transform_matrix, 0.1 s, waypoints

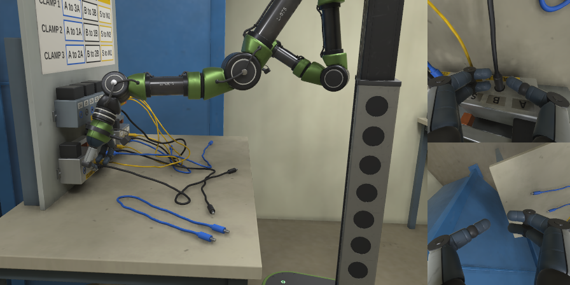R 400 -310 222, 34 2 -94, -3 100 1, 26, tips 0 -22 130, 12 21 130, -12 21 131. L 630 471 68, 27 -19 -94, -3 98 -21, 22, tips 0 20 129, 12 -19 130, -12 -19 130. Base. Camera 0 1348 405, 30 -92 -25, -95 -31 1
right matrix: -0.941 -0.031 0.337 0.400 -0.024 0.999 0.023 -0.310 -0.337 0.014 -0.941 0.222; gripper: 0.026; thumb: 0.000 -0.022 0.130; index: 0.012 0.021 0.130; middle: -0.012 0.021 0.131
left matrix: -0.961 -0.034 0.273 0.630 -0.089 0.977 -0.193 0.471 -0.261 -0.210 -0.942 0.068; gripper: 0.022; thumb: 0.000 0.020 0.129; index: 0.012 -0.019 0.130; middle: -0.012 -0.019 0.130
base: 0.000 0.000 0.000

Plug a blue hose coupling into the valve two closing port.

right matrix: -0.941 -0.031 0.337 0.400 -0.024 0.999 0.024 -0.310 -0.338 0.014 -0.941 0.223; gripper: 0.025; thumb: 0.000 -0.021 0.129; middle: -0.012 0.021 0.130
left matrix: -0.960 -0.044 0.276 0.609 -0.100 0.976 -0.192 0.474 -0.261 -0.212 -0.942 0.096; thumb: 0.000 0.022 0.130; middle: -0.012 -0.020 0.130
